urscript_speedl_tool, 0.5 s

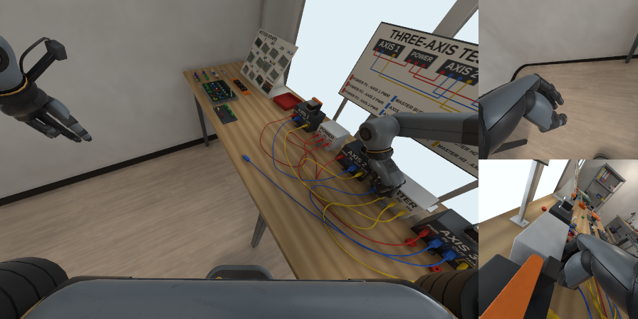R 496 507 278, 11 99 -2, 38 -6 -92, 9, tips 14 33 123, 25 59 124, 6 60 124, -14 43 56. L -396 276 299, 25 97 -1, 88 -23 -42, 19, tips 17 -29 123, 25 -65 124, 6 -65 124, -13 -40 67. Base. Camera 557, 0 78 63, 100 0 0

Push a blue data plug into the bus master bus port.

speedl(in_tool([-0.019, 0.002, -0.006, 0.00, 0.00, 0.00]), a=5) # right
rq_move(219) # right
set_thumb([-0.016, -0.079, 0.038]) # right
set_index([0.003, 0.043, 0.016]) # right
set_middle([0.000, 0.040, 0.019]) # right
set_ring([0.000, 0.000, 0.000]) # right
speedl(in_tool([0.000, 0.000, 0.000, 0.00, 0.00, 0.00]), a=5) # left
rq_move(206) # left
set_thumb([0.000, 0.000, 0.000]) # left
set_index([0.000, 0.000, 0.000]) # left
set_middle([0.000, 0.000, 0.000]) # left
set_ring([0.000, 0.000, 0.000]) # left
set_base([0.000, 0.000, -0.002])
